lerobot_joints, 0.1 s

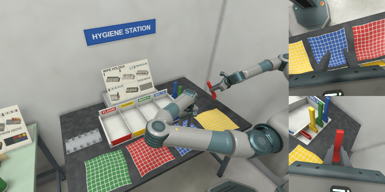R joints 106 31 -106 119 -124 70 65, 675 -72 187, 65 12 -75, 45 -86 25, 23. L joints 115 69 -108 134 -81 87 -117, 426 342 152, 0 0 -100, 0 100 0, 52. Torso joints 664. Base. Camera -190 832 982, 75 -27 -60, -36 -93 -4
{"right_j1.pos": 106.3, "right_j2.pos": 30.6, "right_j3.pos": -105.8, "right_j4.pos": 118.6, "right_j5.pos": -124.1, "right_j6.pos": 69.8, "right_j7.pos": 64.8, "right_grip.pos": 18, "left_j1.pos": 114.9, "left_j2.pos": 68.8, "left_j3.pos": -108.4, "left_j4.pos": 133.8, "left_j5.pos": -80.5, "left_j6.pos": 87.3, "left_j7.pos": -116.8, "left_grip.pos": 41, "t1.pos": 663.9, "forward.pos": 0.0, "left.pos": 0.0, "turn_left.pos": 0.0}

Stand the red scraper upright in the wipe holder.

{"right_j1.pos": 102.2, "right_j2.pos": 23.2, "right_j3.pos": -103.7, "right_j4.pos": 119.1, "right_j5.pos": -135.0, "right_j6.pos": 76.7, "right_j7.pos": 80.8, "right_grip.pos": 0, "left_j1.pos": 114.9, "left_j2.pos": 68.8, "left_j3.pos": -108.3, "left_j4.pos": 133.8, "left_j5.pos": -80.5, "left_j6.pos": 87.4, "left_j7.pos": -116.9, "left_grip.pos": 41, "t1.pos": 663.7, "forward.pos": 0.0, "left.pos": 0.0, "turn_left.pos": 0.0}
